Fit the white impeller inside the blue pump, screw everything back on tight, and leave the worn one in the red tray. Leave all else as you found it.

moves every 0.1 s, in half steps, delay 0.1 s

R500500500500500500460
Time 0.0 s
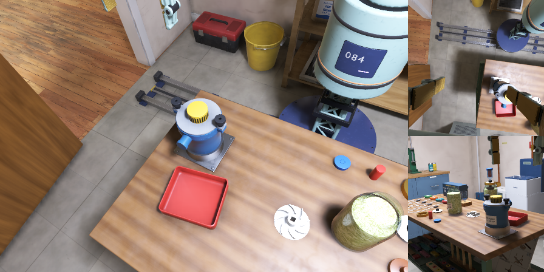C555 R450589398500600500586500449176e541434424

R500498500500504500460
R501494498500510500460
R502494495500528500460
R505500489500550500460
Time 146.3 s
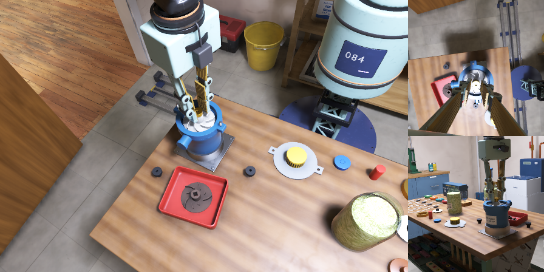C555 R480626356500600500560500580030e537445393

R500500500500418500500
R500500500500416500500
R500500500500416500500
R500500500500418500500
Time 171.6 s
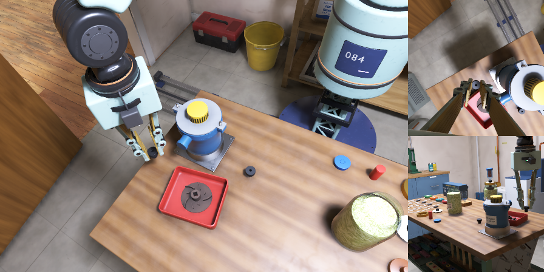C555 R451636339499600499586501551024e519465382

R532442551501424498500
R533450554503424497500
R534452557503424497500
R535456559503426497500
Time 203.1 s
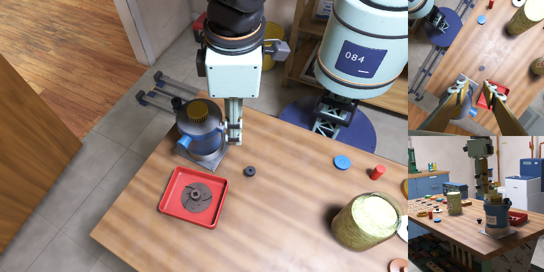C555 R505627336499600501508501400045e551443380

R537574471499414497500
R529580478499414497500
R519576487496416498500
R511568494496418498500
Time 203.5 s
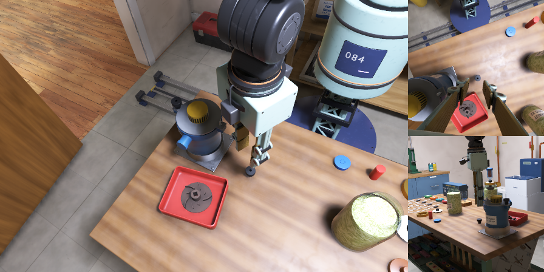C555 R511643331500600501566501425045e547452368

R503552497498430499500
R501538498498448499500
R500522500498472499500
R499514502
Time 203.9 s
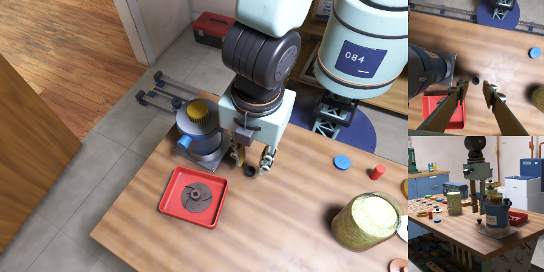C555 R512652331500600500590500456045e543458364

R500508500
R502502501499500502500
R500500500
hold
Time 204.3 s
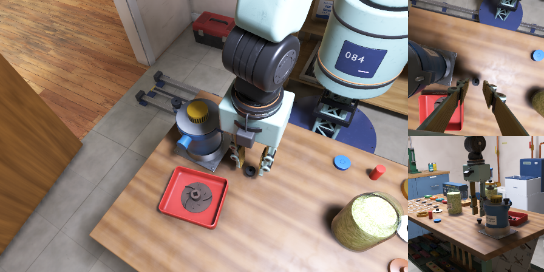C555 R512653331500600500590500457045e542459363

hold
hold
R500516500500500500495
R500530500
R498536499
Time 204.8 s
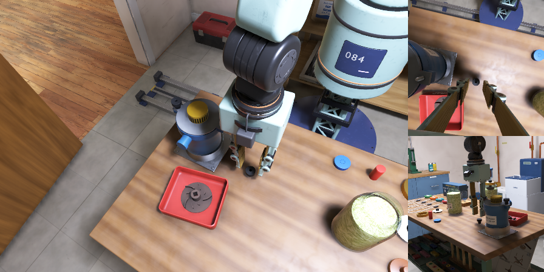C555 R512655331500600500590500457044e541461362

R499528502
R500520500
R500514500
hold
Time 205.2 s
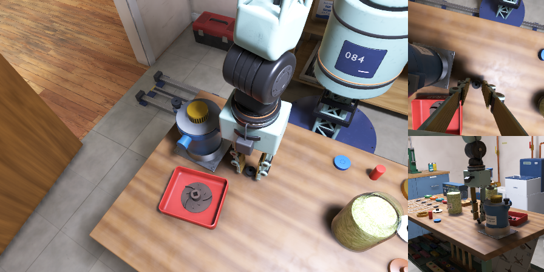C555 R512660331500600500590500457040e538465359

hold
hold
R500500500500500500461
hold
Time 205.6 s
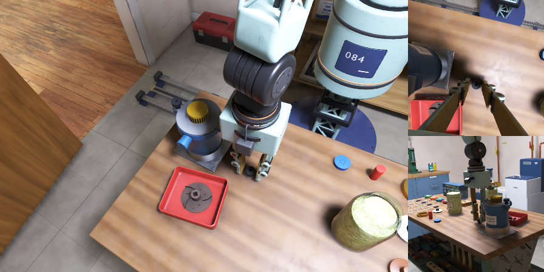C555 R512661331500600500590500457039e538465359

hold
hold
hold
hold
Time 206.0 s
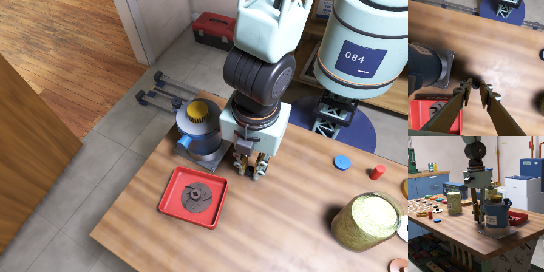C555 R512661331500600500590500457025e538465359

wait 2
R500490500500486500500
R500478500500468500500
R500464500500448500500
R499454502500432500500
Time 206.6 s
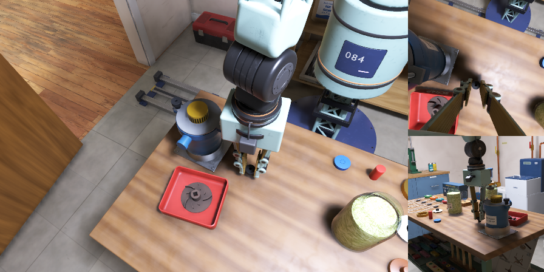C555 R512657331500600499597500478025e540462361

R497444503501426498500
R494436504501426498500
R492434507503426499500
R491432509502426501500
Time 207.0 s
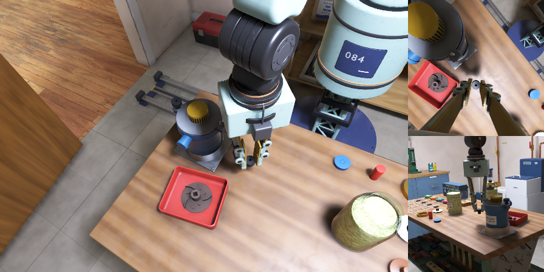C555 R511644332500600500595500532025e546453369

R486434511500426500500
R482436516501426498500
R478438521501426498500
R473442525502426501500
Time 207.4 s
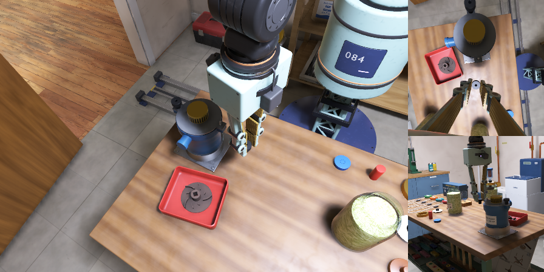C555 R507630335500600499563500577025e550444379

R469448530502426501500
R463456534502424501500
R462464536500424500500
R463472534500426500500
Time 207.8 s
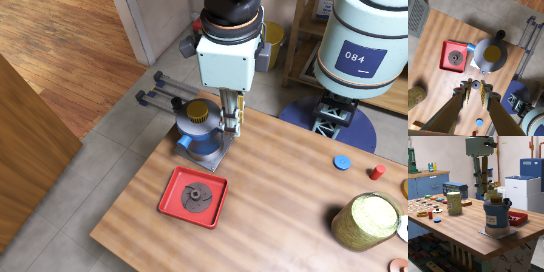C555 R500620342500600499512501599025e552439388

R469482530502428501500
R476490524504430502500
R485500515502444501500
R492506507502464501500
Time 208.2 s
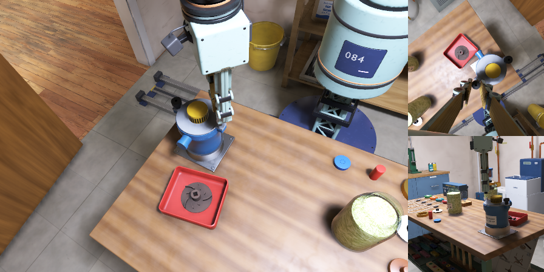C555 R495617347501600500464500593025e550438392

R497512503501482503500
R500510500
hold
hold
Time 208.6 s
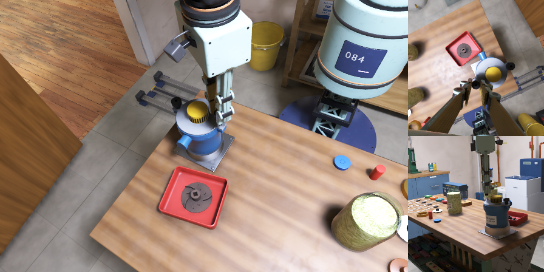C555 R494619347500600500457500590025e549439391

hold
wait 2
R499502502
R499508502
R499510502
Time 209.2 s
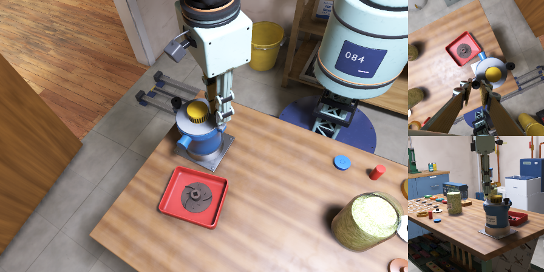C555 R494619348500600500457500590025e549439390

R500512500
R500510500
R498512499
R500510500
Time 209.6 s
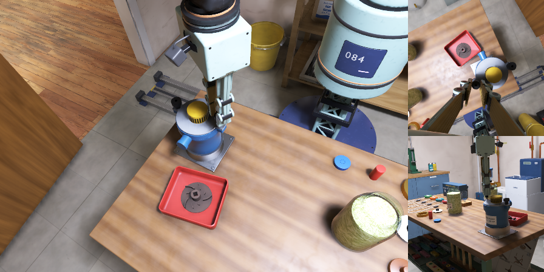C555 R494622348500600500457500590025e547441389

R500510500
R500508500
hold
hold
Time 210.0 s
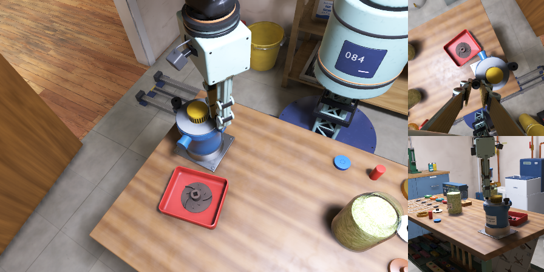C555 R494624348500600500457500590025e546442389

hold
R500502500500534500500
R500504500500568500500
R500504500500582500500
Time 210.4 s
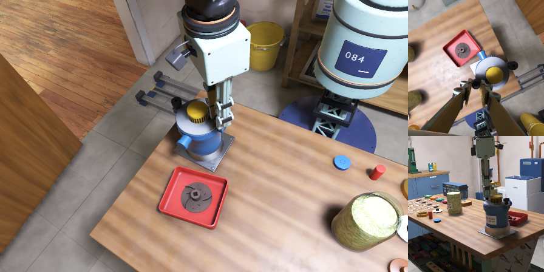C555 R494624348500600500472500596025e546442389

R500504500500584500500
R500504500500584500500
R500504500500584500500
R500504500500584500500
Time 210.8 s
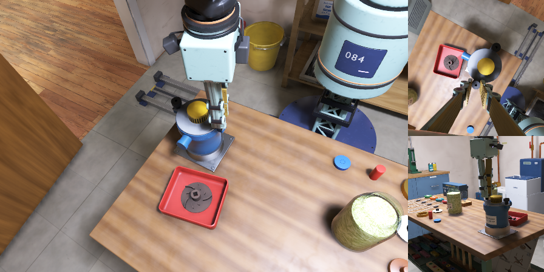C555 R494624348500600500533500594025e546442389

R500504500500584500500
R500504500500582500500
R500504500500582500500
R500504500500584500500
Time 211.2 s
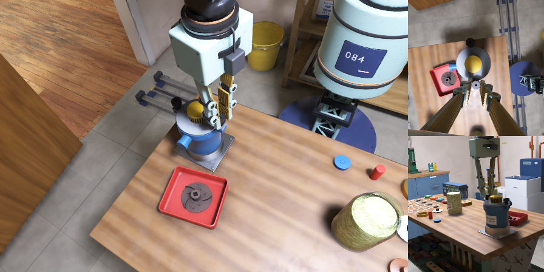C555 R494624348500600500581500558025e546442389

R500504500500584500500
R500504500499584502500
R500504500499584502500
R500504500500584500500
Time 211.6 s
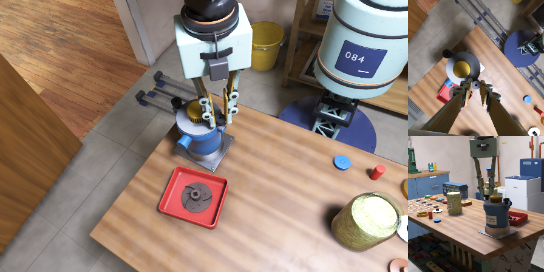C555 R494624348500600500600500500025e546442389

R500504500498584499500
R500504500500584500500
R500504500500584500500
R500504500500582500500
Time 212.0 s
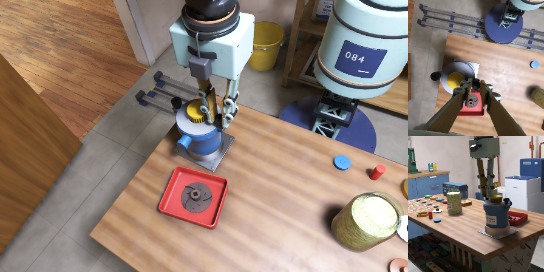C555 R494624348500600500581500442025e546442389

R500504500498582499500
R500504500500584500500
R500504500500584500500
R500504500500584500500
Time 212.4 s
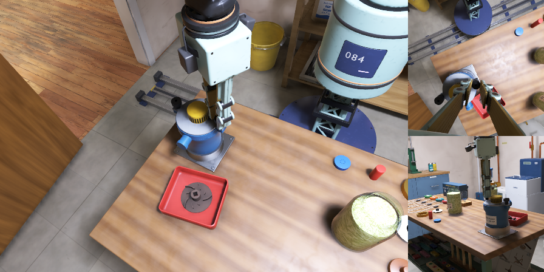C555 R494624348499600500533500405025e546442389

R500504500498584499500
R500504500500584500500
R500502500500584500500
R500502500498582499500
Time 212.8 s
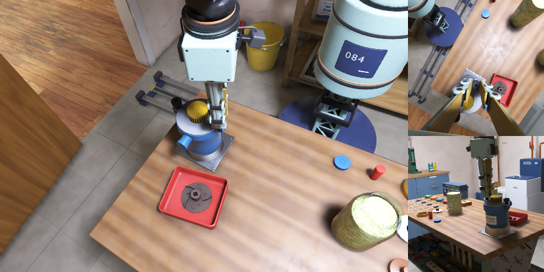C555 R494624348499600500472500404025e546442388

R500502500498582499500
R500502500500584500500
R500502500500584500500
R500502500500582500500
